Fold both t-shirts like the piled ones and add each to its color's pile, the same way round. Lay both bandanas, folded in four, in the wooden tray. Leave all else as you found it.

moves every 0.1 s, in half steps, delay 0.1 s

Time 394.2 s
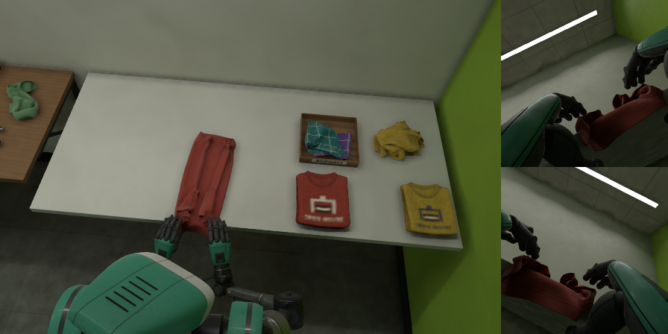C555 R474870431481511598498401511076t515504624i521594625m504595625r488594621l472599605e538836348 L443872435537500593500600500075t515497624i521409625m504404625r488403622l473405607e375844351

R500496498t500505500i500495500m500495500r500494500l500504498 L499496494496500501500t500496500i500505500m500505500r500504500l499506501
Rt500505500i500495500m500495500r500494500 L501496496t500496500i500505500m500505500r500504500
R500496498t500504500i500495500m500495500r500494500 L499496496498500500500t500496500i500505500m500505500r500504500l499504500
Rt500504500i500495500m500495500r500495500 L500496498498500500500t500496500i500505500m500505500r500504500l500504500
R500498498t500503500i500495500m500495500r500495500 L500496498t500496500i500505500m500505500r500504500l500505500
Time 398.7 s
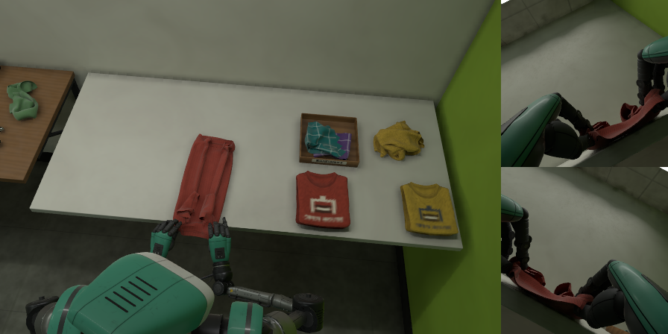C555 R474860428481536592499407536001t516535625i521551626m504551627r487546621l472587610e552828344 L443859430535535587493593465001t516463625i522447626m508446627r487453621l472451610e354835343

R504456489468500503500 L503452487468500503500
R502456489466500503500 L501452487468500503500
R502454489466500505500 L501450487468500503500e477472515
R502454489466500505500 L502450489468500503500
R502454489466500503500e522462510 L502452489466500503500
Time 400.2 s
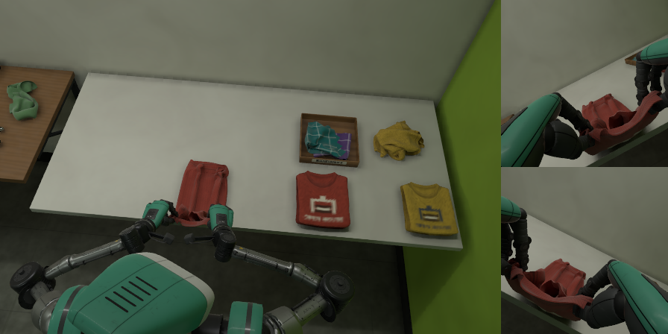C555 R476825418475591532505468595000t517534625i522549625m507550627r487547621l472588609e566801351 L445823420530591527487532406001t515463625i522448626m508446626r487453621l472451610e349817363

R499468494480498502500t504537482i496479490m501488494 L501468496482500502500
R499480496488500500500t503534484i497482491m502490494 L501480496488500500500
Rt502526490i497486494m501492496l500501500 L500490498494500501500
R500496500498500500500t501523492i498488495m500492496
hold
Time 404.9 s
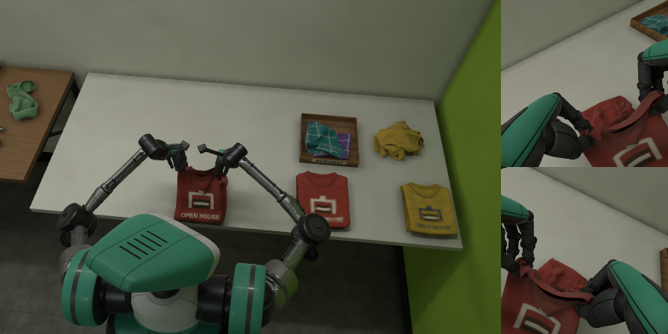C555 R479828466471594480505522597000t514537625i520550625m503549627r487547621l472589609e552797394 L449826470525594476487478403001t515463625i521448626m508447626r487453621l472451610e374810408

R503544534488500502500t505534483i499480490m503488493l501500500 L504546538488500502500
R503546534488500502500t506537481i498478489 L501546536490500502500
R503548534490502500500t506540478i496476488m500485492 L503546536490500500500
R501546533490502500500 L503548534490498500500
R502546528490500500500 L503550532490498502500
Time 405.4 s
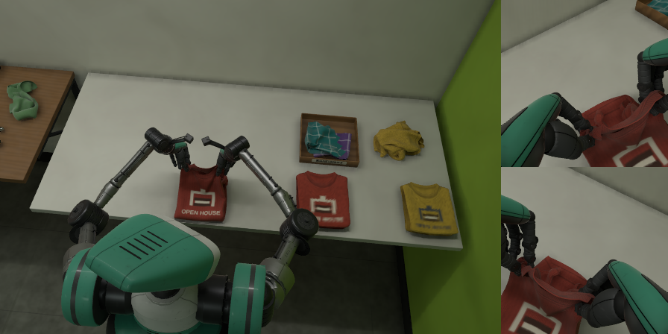C555 R480839475470591470505533594000t515538625i522549625m502549626r487547621l472588609e543799398 L450838480524591465487468406001t515463625i521448626m508447626r487453621l472451610e382810411

R501542524492500502500 L501548526492500502500
R502538520494500501500 L503540522492500502500
R501530514496500501500 L503530516
R500520510496500501500t505536481i496479489m502487492 L502520510498500500500
R501510504t504530486i497482492m502489494 L501512504
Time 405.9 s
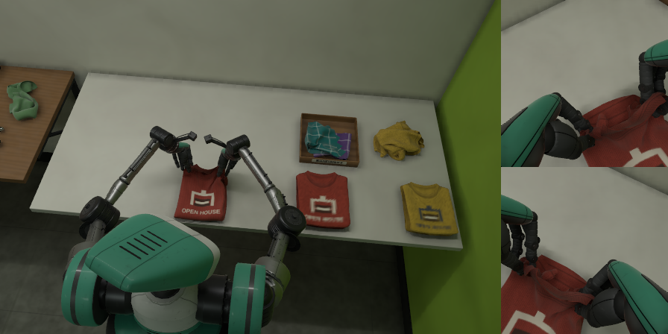C555 R481849481469588463504540592000t515538625i522549625m503549627r487547621l472588609e535801402 L450849486523588458488460409001t515463625i521448626m508447626r487453621l472451610e390809413

Rt502522491i497486494m501492495l500501500
Rt502520493i498487495 L500500500500498500500
Rt502521492
R500500500i494491496
Rt502521492m502493496
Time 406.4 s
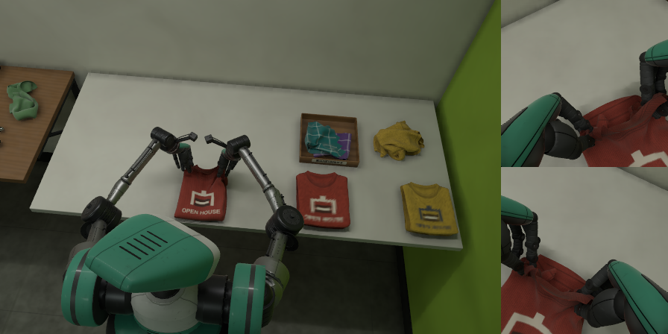C555 R481850482469587463504540591000t515537625i524547625m502549626r487547621l472589609e534801402 L450850487524588458488460409001t515463625i521448626m508447626r487453621l472451610e391809413

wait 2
Rm502492496
hold
R500502500498500498500 L500502502498500500500
R499506504494500499500 L501506504494500501500
R500512508490500500500 L502512508488502500500
R500516510486500503500 L500516510486502501500
R500518510484500503500 L500518512484500501500
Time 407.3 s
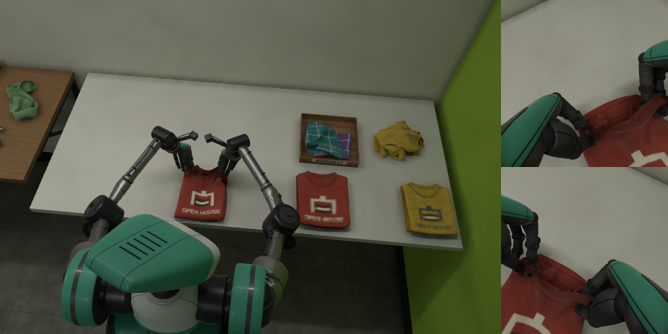C555 R481852483469586459504544590000t514537625i523548625m503550627r487547621l472589609e530800403 L450852487523586454488456411001t515463625i521449626m508447626r487453621l472451610e394808414

R500518510484500501500 L502520512484500503500
R498518511486500501500t503522491i496489495 L502518512486500501500
R499516506488500500500 L502516508488500500500
R498512502492500500500t504526489i498486494m501490495l501501500 L500512502492500502500
R500508500494500499500t506527489i501485493e422466506 L500506498496500503500e545462499
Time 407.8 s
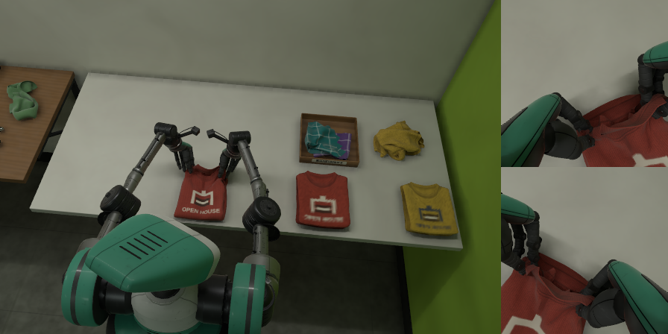C555 R481856485467579448504556583000t512537624i518549625m503550627r487547621l472589609e514796407 L451856490523579443488444418001t515463625i521449626m508447626r487453621l472451610e409797417

R500504498t506520492i502488495m502491495e437472503 Le524480499
Rt505522491i500487494e469486500
Rt504522491m503491495l500499500
Rt503520492i497488495
Ri495490495
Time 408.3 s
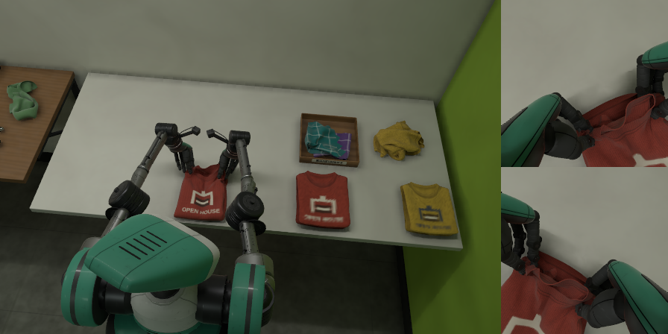C555 R481857485468578446504558581000t514538624i524548625m503550627r487547621l472589609e503791408 L451857490522578442488443419001t515463625i521449626m508447626r487453621l472451610e416792417

Rl500499500
hold
Rt505520493i500489495
Rl500499500
hold
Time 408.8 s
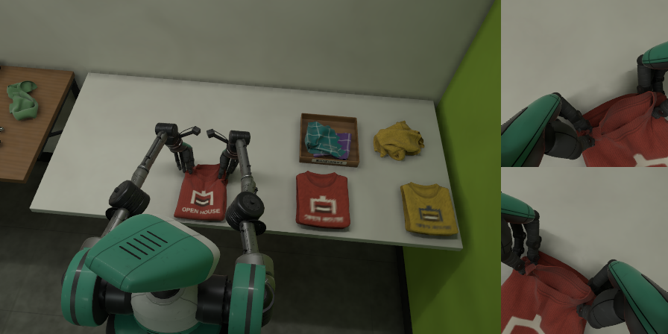C555 R481857485468578446504558581000t512538624i520549625m503551627r487547621l472587609e503791408 L451857490522578442488443419001t515463625i521449626m508447626r487453621l472451610e416792417

Rt504513495i498495497m501496496r500505501l500496501 Lt504467484i498517492m497509495r500495501l499496500
Rt502499499i500510502m501510500r499515501l500491501 Lt501490495i499499498m497496498r499485502l498485501
Rt502488500i499517501m501514499r500518501l500488500 Lt500510499i500487500m498487499r500483501l499478501
Rt502485501i499518500m501518500r500516500l500492500 Lt501514499i500483499m499486499r500484500l501485500
Ri499513499m501511498r501509499l500496499 Lt501516500i500483499m499487500r501490499
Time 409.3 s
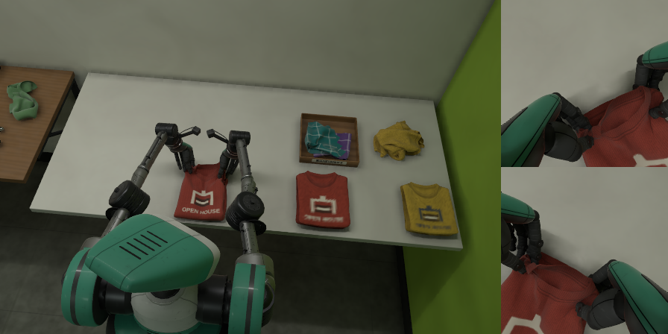C555 R481857485468578446504558581008t515536623i522557626m504559627r487560622l472577610e503791408 L451857490522578442488443419006t514463624i521444626m505441625r487440623l471437611e416792417

Ri500506499m500505498r500505499l501497499 Lt500507500i500492499m500494500l501497499
Ri500501500m500500499 Li500499500m500499500
Rr500501500l500499500 Lt500499501m500501501
hold
hold
hold
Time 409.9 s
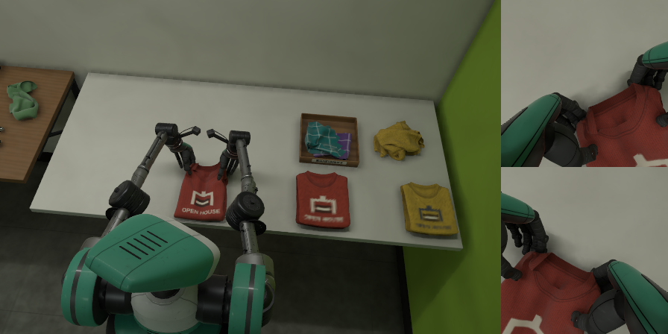C555 R481857485468578446504558581031t515524624i521569626m504570625r487570621l472572609e503791408 L451857490522578442488443419031t515476625i521430625m504430626r488431622l472429610e416792417

Rt500501500
hold
R504498507504500499500e531512500 L499498504504500499500e470524502
R509496512510500500500e563526499 L493496508510500498500e437550501
R516496517516500499500 L488496509516498499500
R519492523522500499500 L484492513520498498500
R521492524524500499500 L485492517522500497500
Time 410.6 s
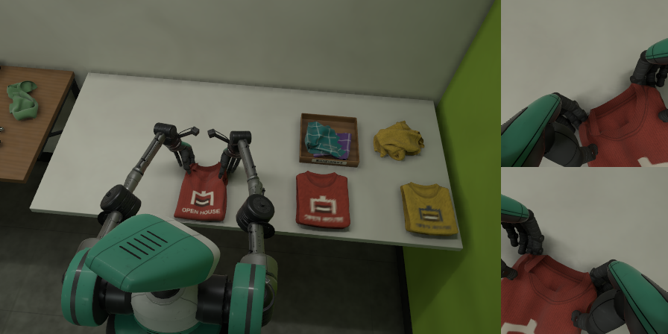C555 R482857487468581451504553585030t515525624i521569626m504570625r487570621l472572609e513795407 L449857492522582447488448415030t515476625i521430625m504430626r488431622l472429610e406800417

R522490526524502499500 L485490524524500497500
R520490527524502497500 L485488526524500497500
R519488525524500497500 L485488528524500497500
R519482521524500499500 L486482523526500497500
R518476517524500499500 L488476519526500497500
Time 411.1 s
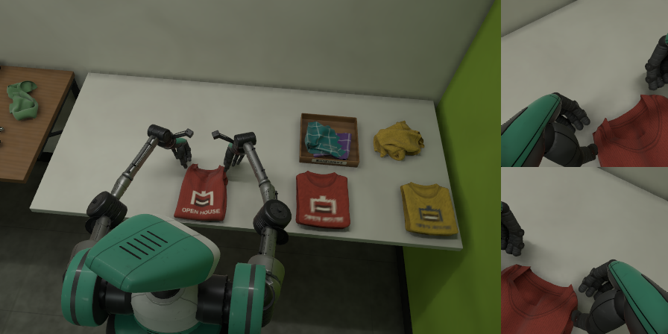C555 R487855494470590469505534594030t515525624i521569626m504570625r487570621l472572609e525798405 L446854498524590465488467406030t515476625i521430625m504431626r488431622l472429610e395805415

R515470511522500499500 L488468513522500497500
R510466508518500498500 L492466510518500498500
R508468507514502499500 L493468506514500499500
R505470503510502500500 L495472503510500498500
R504476501506500499500 L498478500506500499500
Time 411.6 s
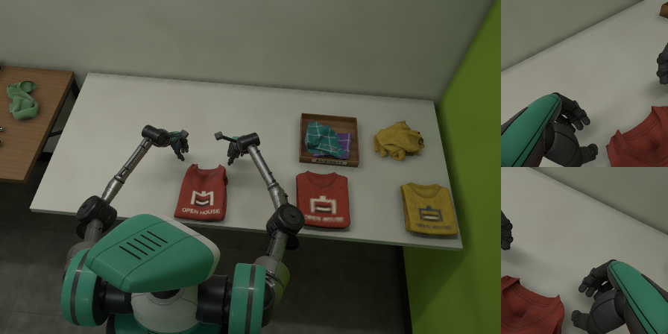C555 R491848498471595486505516598030t515525624i521569626m504570625r487570621l472572609e535799402 L443848502525595482487485402030t515476625i521430625m504431626r488431622l472429610e387808413

R502482500504500499500 L498484500504500499500
L498490500
hold
L502498500
hold
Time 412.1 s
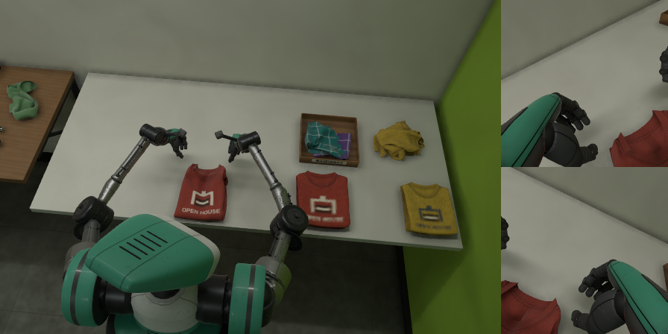C555 R491844498472595489506513599030t515525624i521569626m504570625r487570621l472572609e537799401 L443844503526595485487488402030t515476625i521430625m504431626r488431622l472429610e385808413

hold
R500498500
R500496498504498499500t500495500i500505500m500505500r500505500l500505500 L499496496504500501500t500505500i500495501m500495500r500495500l500495500
R498490492510496498500t500489500i500511500m500510500r500510500l501509500e525496491 L498492492511502502500t500510500i500490501m500490500r500489500l500490500
R499484484517494494500t500485500i500515500m500515500r500514500l500514500 L498484482517506503500t500515500i500485500m500485500r500485500l500485500
R499476476527494492500t500483500i500517500m500516500r500516500l501513500 L499478474525508501500t500517500i500484500m500483500r500485500l501487499e448516476
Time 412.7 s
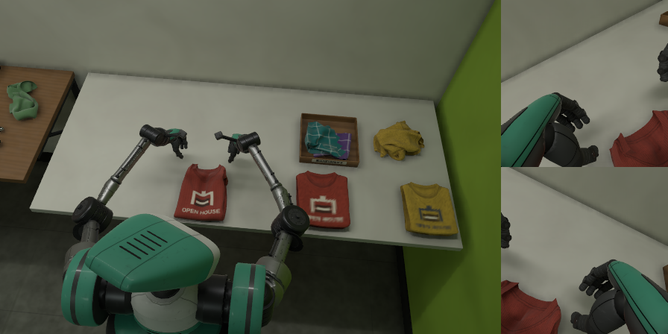C555 R491844498472596491504510599040t515520625i521574626m504574625r487575622l472577609e539798401 L443844502525596488487491401040t515481625i521425626m504426626r488425622l472423610e383809412

R497474468533492491500t500482500i500517500m500517500r500517500l500513498 L499474465531508502500t500518499i500483499m500483499r500483500l501488497
R496476462533492491500t500482500i500517500m500517500r500514500l500512496 L498476462535508503500t500518499i500483499m500483499r500485499l500488495
R496480462533492491500i500509500m500512500r500511500l500511495 L500480459535508501500i500489500r500488499l499490496
R496484462533494493500i500505500r500507500 L500484459535508501500i500494500r500493500
R494486460533494493500 L499486457535506501500
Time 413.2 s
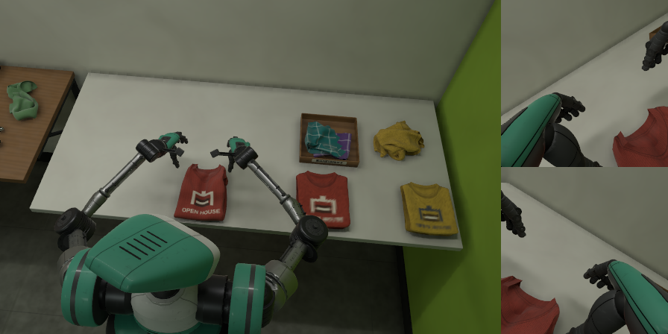C555 R490838491480597515497484599093t515493624i521601626m504601625r487599622l472598606e553800392 L442838495523596512480517404093t515507624i521399625m504399625r487401621l472402605e370814404

R493490458536496495500l499502499 L499490457535504499500l500498499
R493496457536498495500 L499496455535504499500
R495502456536498495500 L498502453535502499500
R493504455534500495500 L498504453534500497500
R492506453534500497500 L498504451534500497500
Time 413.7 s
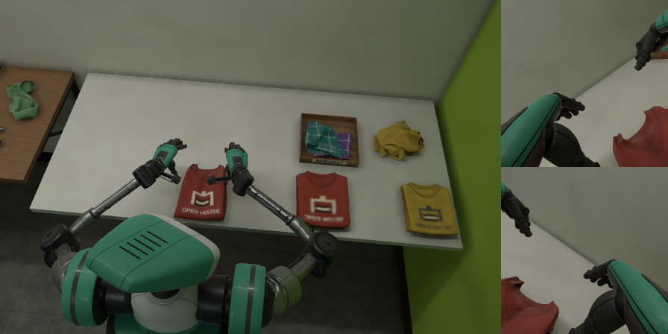C555 R488836481483588544492454589095t515492624i521600626m504602625r487602622l472601604e562806381 L442836485524588541476546415096t515509624i521397625m504398625r487397622l472398604e359821392

R492508453536502497500 L500506449536500497500e481536439
R492510451536502497500 L499508447536498497500e488540433
R491512449536504499500 L501512447536498495500e499548427
R491512447536504499500 L501512445536496495500e509552418
R489514447535504499500 L499514447534496495500
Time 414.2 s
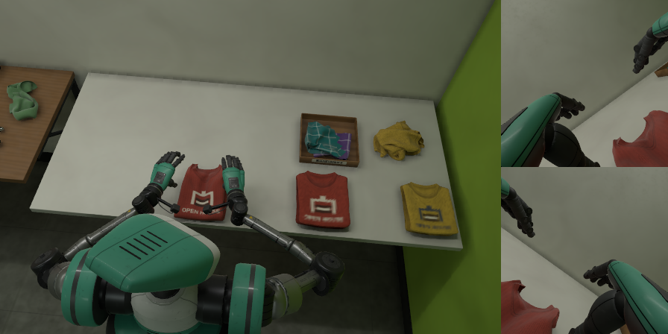C555 R486836469486571569491430570095t515492624i521600626m504602625r487602622l472601604e564817369 L442836472527570566479571433096t515509624i521397625m504398625r487397622l472398604e355830376

R490514453531504500500e493532467 L498514451530494496500
R492516461525504501500e493526477 L500516459525496495500
R494514471518504500500e492520483 L500514471520496496500
R494510481512504500500 L501512484512498498500
L499506494
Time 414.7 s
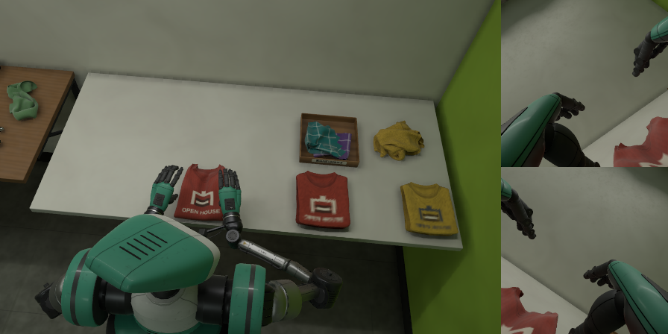C555 R483839458487552585493415551095t515492624i521600626m504602625r487602622l472601604e563824361 L443838461528551582484586452096t515509624i521397625m504398625r487397622l472398604e359841356

R500502498502500500500
L498500500
L500500500
B497500500
B485501500
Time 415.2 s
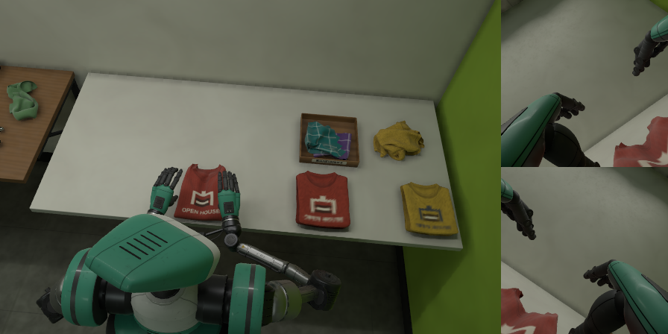C555 R483839457488549586493413549095t515492624i521600626m504602625r487602622l472601604e563825360 L443839460528549583484587454096t515509624i521397625m504398625r487397622l472398604e360842354

B469502501
B455504501
B450504501
B453504500
B465502501
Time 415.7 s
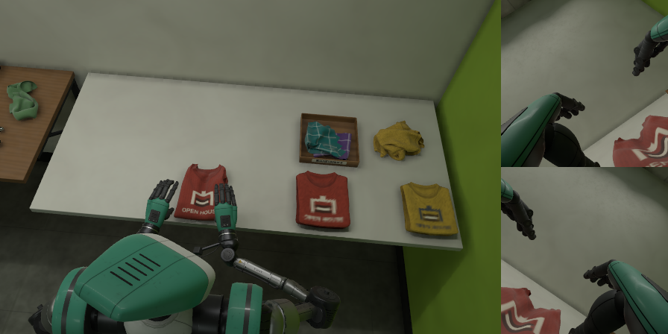C555 R480839440488549586493413549095t515492624i521600626m504602625r487602622l472601604e560825344 L439839444527549583484587454096t515509624i521397625m504398625r487397622l472398604e357842338

B482501500
hold
hold
hold
hold
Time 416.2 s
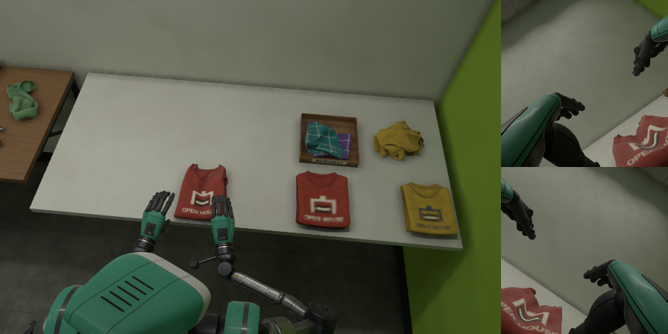C555 R478839432488550586493413549095t515492624i521600626m504602625r487602622l472601604e558825335 L438839436527549583484587453096t515509624i521397625m504398625r487397622l472398604e356842329

hold
hold
hold
hold
hold
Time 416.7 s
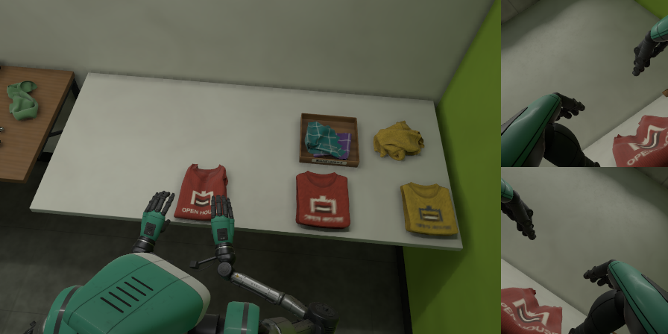C555 R478839432488550586493413549095t515492624i521600626m504602625r487602622l472601604e558825335 L438839435527549583484587454096t515509624i521397625m504398625r487397622l472398604e356842329

hold
R502508500 L504508499
R502520500 L508520500
R502534500 L511534502498500500500
R504542501 L513544501
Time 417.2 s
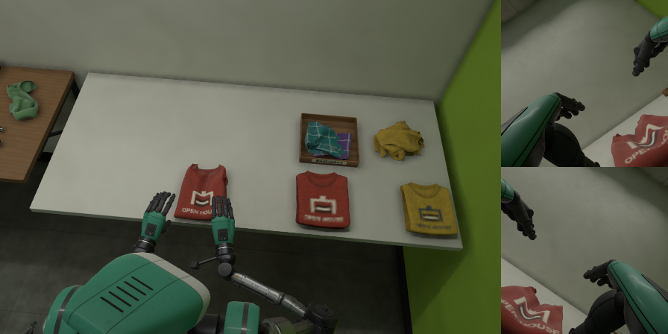C555 R479841432488550586493413549095t515492624i521600626m504602625r487602622l472601604e558826335 L439841435527549583484587454096t515509624i521397625m504398625r487397622l472398604e357843329

R504548501 L512548500
R502548502 L512550500
R500550500 L508548500
R498550500 L504550501
R498550500500502500500e485512505 L502550502
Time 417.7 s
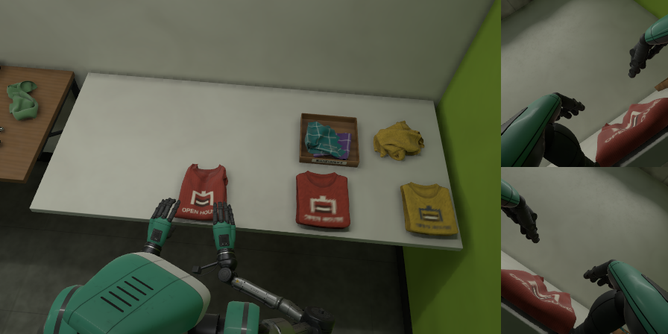C555 R479852432488550586493413549095t515492624i521600626m504602625r487602622l472601604e556829334 L442852436527550583484587453096t515509624i521397625m504398625r487397622l472398604e362846327

R496548503 L502550502
R499548504 L503548504
R497546507 L504544507
R500532518 L502532518
R502516528 L501516526498500500500
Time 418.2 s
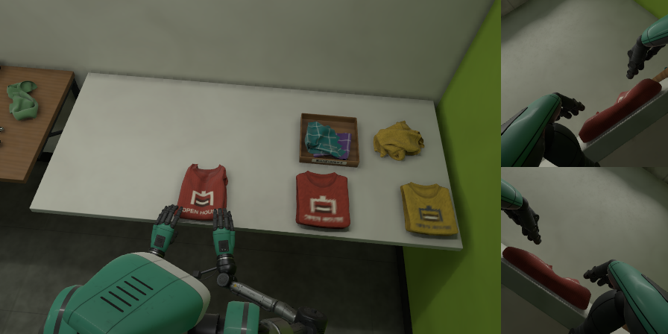C555 R479865433488550586494413549095t515492624i521600626m504602625r487602622l472601604e551833335 L442865436527549583484587453096t515509624i521397625m504398625r487397622l472398604e364846329

R504504530 L501506526
R502500520 L502500520
R500498510
hold
L500500500
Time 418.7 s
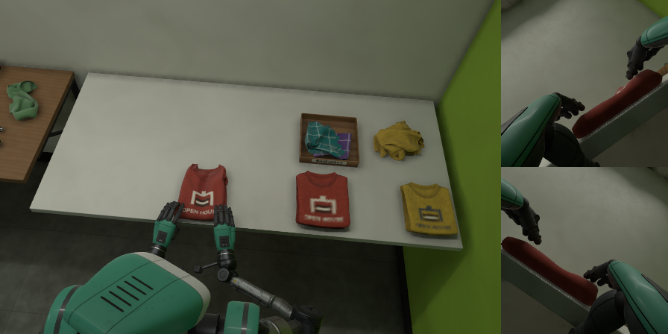C555 R479867439488550586493413549095t515492624i521600626m504602625r487602622l472601604e549834337 L443867442527550582484587452096t515509624i521397625m504398625r487397622l472398604e366847332

hold
hold
R500506500 L500504500
R500510500 L500510500
R500518500 L500518500
R500522500 L502522502
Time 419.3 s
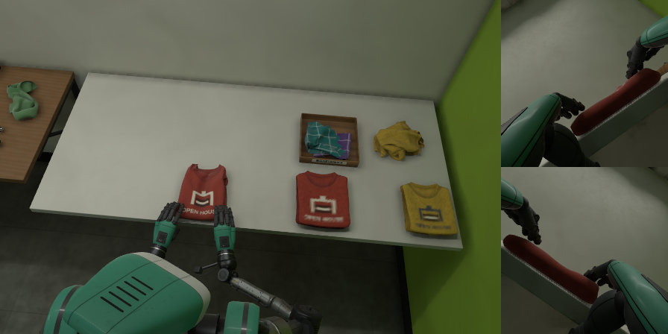C555 R479869439489550586493413549095t515492624i521600626m504602625r487602622l472601604e548834337 L443869442527550582484587453096t515509624i521397625m504398625r487397622l472398604e367847333

R498526500 L502526502
R498526502 L502526500
R500524502 L500524500
R500520502 L502520502
R498516500i500502499 L502516502
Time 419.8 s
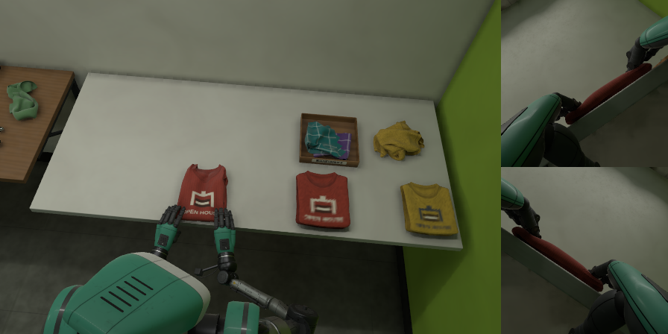C555 R479875439489550586493413549096t515492624i521601626m504603625r487602622l472601604e545836338 L443875442527550582484587453096t515509624i521397625m504398625r487397622l472398604e368847335

R500512500 L500512500i500501500
L500508500m500501501
Rm500498500 Li500503501
Ri500499500 Li500504501
Rm500497500 Li500505502m501503501
R500506500 L500504500m501504501
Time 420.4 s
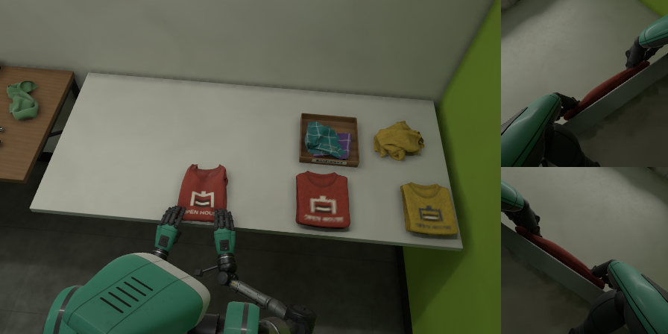C555 R479876439488549586494413549096t515492624i521603625m504604625r487602622l472601604e544837338 L443876442527549583485587453096t515509624i521395624m504395625r487397622l472398604e368847336

R499506496i501498500 L499504496i500505502
R500508490i501498500m500497501 L500506490500500500500i500506501m500504500
R498508482500500500500i501498500 L501506484m500505500
R497508476502500500500i501498500m500496501 L499506476502500500500i500505501
R498508472i500498500 L499508474
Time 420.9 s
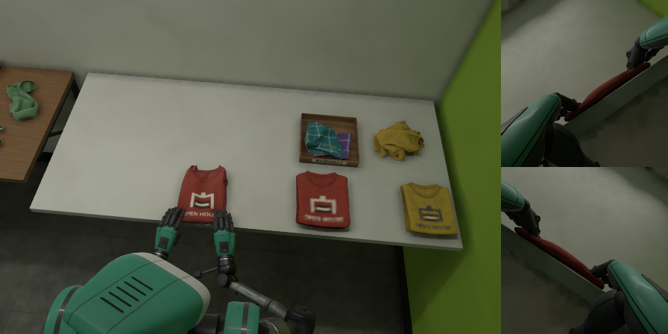C555 R479876437488548587494412548096t515492624i521603625m504604625r487602622l472601604e545837337 L443876440527548583485588454096t515509624i521398625m504397625r487397622l472398604e368847335

R498508472502500500500i500499499 L497510474502500500500i500504501
R499508474i500500499 L497510474
R497508474502498500500i500500499e507498494 L497510474502502500500
R497508476i501501499 L499508476
R498508480500500500500i501501499 L500508480
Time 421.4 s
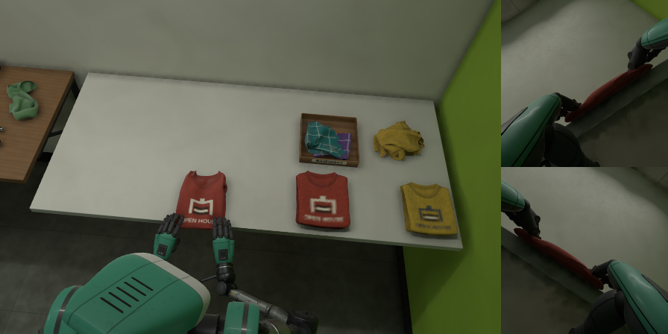C555 R478876430488546588494411545096t515492624i521604625m504603626r487602622l472601604e546837334 L442876434528545585486589457096t515509624i521398625m504398625r487397622l472398604e366847332

R498508482500500500500i501501499m500496500 L499508484500500502500i500503500
R499506486i500501499 L498510488i500503500
R501506494i500501499 L498508492i500502500m500504501
Ri500502498 Li500501499
Li500500499
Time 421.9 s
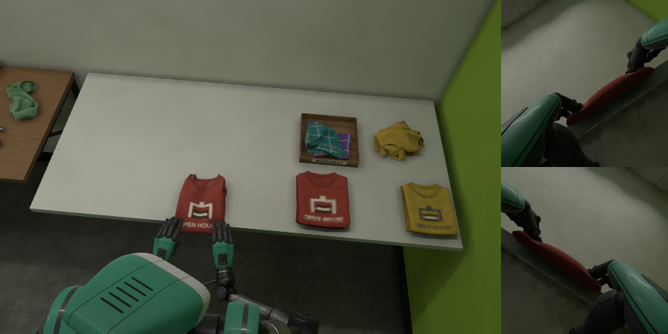C555 R478877427488545589494411544096t515492624i521605624m504603625r487602622l472601604e547837333 L442876431528544585486590458096t515509624i521399625m504397625r487397622l472398604e364846330

Ri500502498 Li501499499
R500502500500500500500i500502498 L500506500498500500500i501498498
R498496502506500501500i500502498 L502498502504502497500i501498498
R497488505513498501500i500502498m501495500 L505490503509502496500i500497498
R497482507515498501500i501502498 L505484505515502495500i500496498
R497480505515498501500 L505482505515502495500i500495497
R496486503511498502500i500499500m500501500 L503484504i500498499m500499499
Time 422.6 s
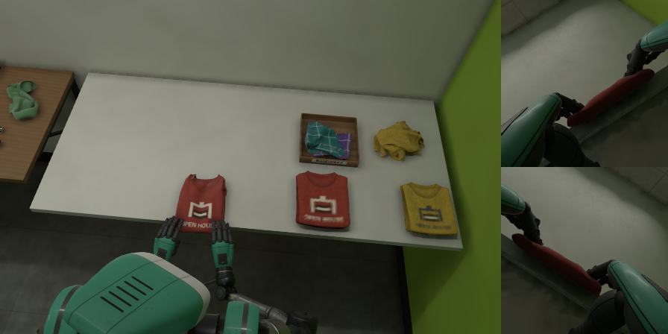C555 R477875428487539591494408538095t515492624i521604625m505599625r487602622l472601604e546838334 L443875431530539587488592463094t515509624i521398625m504401626r487397622l472398604e365846332

R498492500m499503500 L502494502504502499500i500499500m500497499
L500498500i500499500
Ri500502499m500502500 Lm500498500
hold
Rm500501500
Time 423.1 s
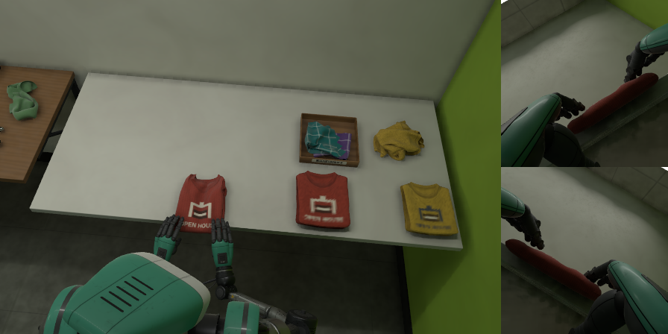C555 R477873429485534593495406534094t515492624i521599626m504602625r487602622l472601604e545838335 L444873432531534589489594468096t515509624i521397625m504398625r487397622l472398604e365846333

hold
Rt500503500i500503499m500497500r500498500l500497501 Lt500496500i500501500m500503500r500502500
Rt500506500i500501499m500495500r500496500l500496502 Lt500493500i500504500m500505500r500504500l500501501
R500500500502500500500i500501499m500495500r500495500l500495502 L500500500502500500500t500494500i500505500m500505500r500504500
R500500502504500499500t500505500i500502499m500495500r500495500l500495502 L500498502t500494500i500505500m500505500r500504500l500503501
R500498502504500501500t500505500i500504498m500495500r500495500l500495502 L500498502504500499500t500493500i500505500m500505500r500504500l500504502
Rt500506500i500504498m500495500r500495500l500494501 L500498502t500493500i500505500m500505500r500504500l500505502
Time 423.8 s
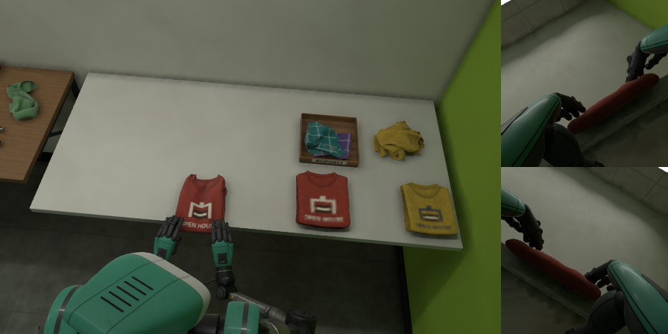C555 R477873429486533593494406533083t515498624i521595627m504596625r487597622l473592608e545838335 L444873432531533589489594469083t515501624i521403625m504404625r488402622l472401605e365846334

R500498500502500502500t500505500i500509498m500495500r500495500 L500498500504500499500t500493500i500504500m500505500r500504500l500505502
R500498500504500499500t500505500m500495500r500495500l500496500 Lt500494500i500504500m500505500r500505500l500505502
R498498502504498499500t500505500m500495500r500495500l500496500 L500498500504502497500t500494500i500505500m500505500r500505500l499506501
R498498502t500505500m500495500r500495500l500496500 L500498502t500495500i500505500m500505500r500505500
R500496502502500502500t500505500m500495500r500495500l500496500 L500498502502500500500t500495500i500505500m500505500r500505500l500504500
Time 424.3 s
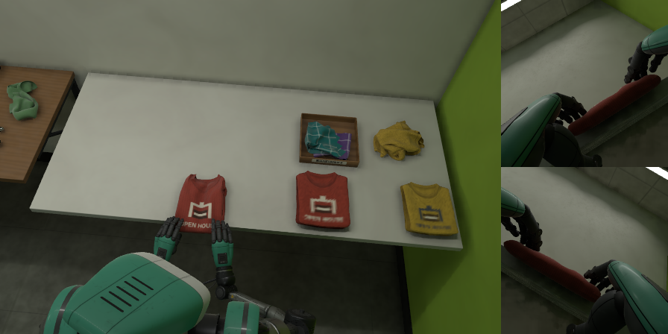C555 R477872429485530594495405530074t515506624i521601626m504588625r487589622l473584609e544838335 L444872432532530590490595472065t515491624i521411625m504412625r488409622l473412609e365846335

R500496500504500501500t500505500m500495500r500495500l500496500 L500498500502500500500t500496500i500505500m500505500r500505500l500504500
R500496500t500504500m500495500r500495500l500496500 L500496500504500499500t500496500i500505500m500505500r500505500l500504500
Rt500504500m500495500r500495500l500496500 Lt500497500i500505500m500505500r500505500l500504500
R500496502502500502500t500504500m500495500r500495500l500496500 L500496502504500499500t500497500i500505500m500505500r500505500l500504500
R500496502504500501500m500495500r500495500l500496500 Lt500497500i500505500m500505500r500505500l500504500
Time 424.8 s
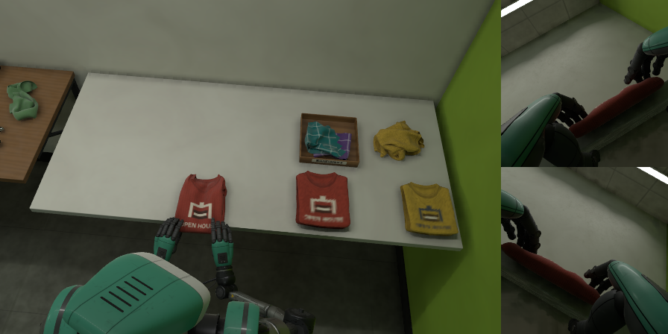C555 R477871429484528595495404528064t515513624i521602625m504581625r487581622l473577609e544838336 L444871432533528590490596474051t515485624i521418625m504419625r488417622l473419609e366846335

R500496500t500503500m500495500r500495500l500496500 L500496500t500497500i500505500m500505500r500505500l500504500
R500496500504500499500t500503500m500495500r500495500l500496500 L500496500502500498500t500497500i500505500m500505500r500505500l500504500
R500496500t500503500m500495500r500495500l500496500 L500496500504500497500t500497500i500505500m500505500r500505500l500504500
R500496500502500502500t500503500m500495500r500495500l500495500 L500496502504502499500t500497500i500505500m500505500r500505500l500504500
R500496500502500502500t500503500m500494500r500495500l500495500 Lt500497500i500506500m500506500r500505500l500504500
